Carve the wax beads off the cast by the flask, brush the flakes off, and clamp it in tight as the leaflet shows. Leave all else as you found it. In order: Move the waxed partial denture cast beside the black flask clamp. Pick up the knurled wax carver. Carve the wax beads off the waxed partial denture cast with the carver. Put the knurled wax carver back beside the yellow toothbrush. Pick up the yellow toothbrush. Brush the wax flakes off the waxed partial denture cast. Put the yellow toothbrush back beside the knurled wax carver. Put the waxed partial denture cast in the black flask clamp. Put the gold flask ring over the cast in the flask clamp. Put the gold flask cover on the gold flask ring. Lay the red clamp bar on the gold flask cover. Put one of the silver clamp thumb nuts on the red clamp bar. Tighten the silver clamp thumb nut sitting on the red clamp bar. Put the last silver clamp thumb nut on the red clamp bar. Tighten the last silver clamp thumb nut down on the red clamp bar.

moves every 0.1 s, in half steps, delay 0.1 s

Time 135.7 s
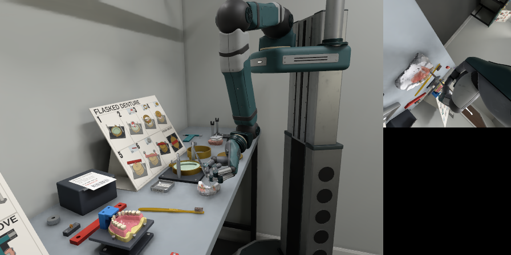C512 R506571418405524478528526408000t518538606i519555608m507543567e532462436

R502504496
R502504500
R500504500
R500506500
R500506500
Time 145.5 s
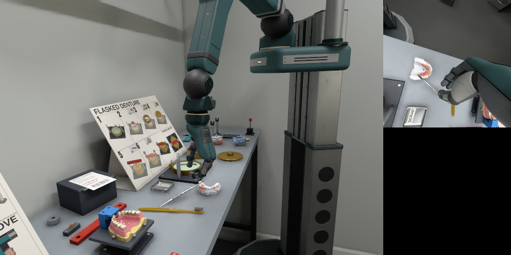C512 R497565416462580547551560439011t516534624i521559625m504562625e530434441

R496552500519504483500t500497501
R500542500
R500522500i500501500
R500506500
hold
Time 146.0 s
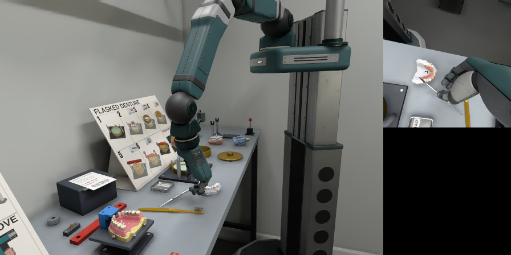C512 R497575415472577557556562445014t515532625i521562625m504561626e528447439

hold
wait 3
R502498500
hold
hold
hold
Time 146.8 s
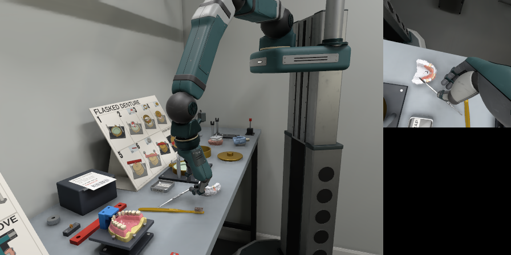C512 R497575415472577557556562445014t515532625i521562625m504561626e528447439

R497512512498502502500
R495524522496504504500
R493526526496504504500
R493522522498504502500
R495518516
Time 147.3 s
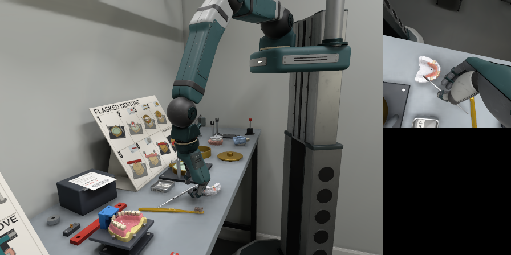C512 R496580420472578556553562442015t515532625i521562625m504561626e526448441

R495516510500502500500
hold
hold
hold
Rt500506500i500495500m500494500
hold
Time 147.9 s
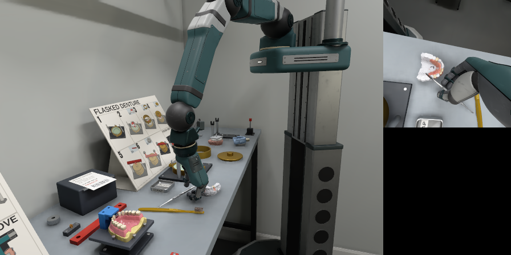C512 R495582421472578557553562441012t515533625i521561625m504560626e525450441

Rt500506500i500495500m500494500
R500500502t500505500i500495500m500494500
Rt500500499i500495500m500499499
Rt500500499i500494500
Rt500510497i500497498m500496498
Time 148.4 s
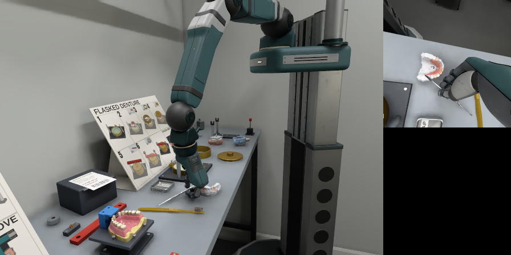C512 R495582421472578557553562441003t515536625i521554626m504555625e525450441

Rt501518495i499493496m501493498
R500500500t502519494i499493496
Rt501510497i500498499m500498499
Rt501504499i500501500
hold
